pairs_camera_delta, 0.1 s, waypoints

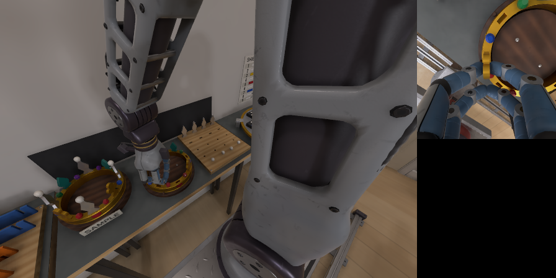R -163 127 464, 0 76 65, 13 -65 75, 2, tips 18 -9 146, 18 10 147, -18 6 145, -18 -5 145. Camera 487, 0 -76 -65

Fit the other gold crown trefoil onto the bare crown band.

position x=+1 y=+4 z=+3 rotation rx=-0.1 ry=-0.6 rz=-0.5 grip=-2 thumb thumb_x=+0 thumb_y=+14 thumb_z=-7 index index_x=+0 index_y=-21 index_z=-11 middle middle_x=+0 middle_y=-17 middle_z=-9 ring ring_x=+0 ring_y=+17 ring_z=-9
